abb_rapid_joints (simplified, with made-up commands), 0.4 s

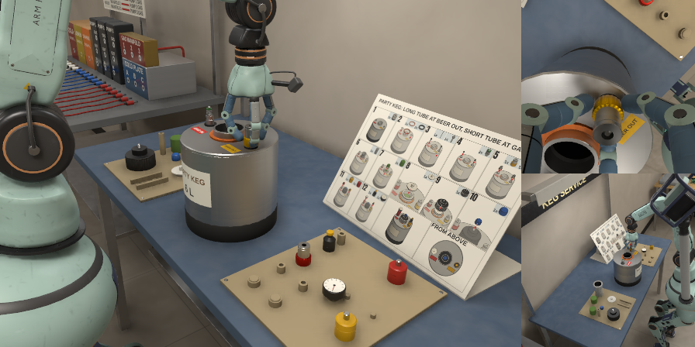R joints 8 0 119 2 52 167, 357 -47 226, 0 0 -100, -100 -8 0, 33, tips 0 -25 147, 21 12 146, -21 12 146. Torso joints 222. Base. Camera -136 -755 556, 53 73 -43, 81 -59 1
MoveAbsJ [7.8,-0.4,118.6,2.0,51.8,166.5], v10, fine, tool0;
g_MoveTo 32.9;
Set_thumb [0.0,-25.1,146.8];
Set_index [20.8,11.6,146.2];
Set_middle [-21.1,12.3,146.1];
Set_torso [222.0];
Set_base [0.0,0.0,0.0];

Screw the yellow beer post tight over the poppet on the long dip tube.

MoveAbsJ [7.8,-0.3,118.5,2.1,51.8,160.5], v10, fine, tool0;
g_MoveTo 40.4;
Set_thumb [0.0,-28.3,146.9];
Set_index [23.8,13.3,146.4];
Set_middle [-24.9,14.1,146.2];
